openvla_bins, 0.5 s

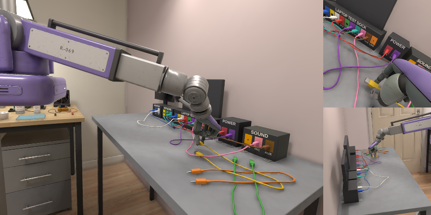R 142 129 642, -20 94 28, 80 -1 60, 0, tips 16 41 121, 16 66 123, 7 34 78, -8 28 66, -17 31 57. Base. Camera 248, 5 -99 -14

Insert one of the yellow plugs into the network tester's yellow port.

114 109 175 123 212 138 0 130 135 124 130 118 125 128 127 124 128 129 126 128 128 128 128 128 128
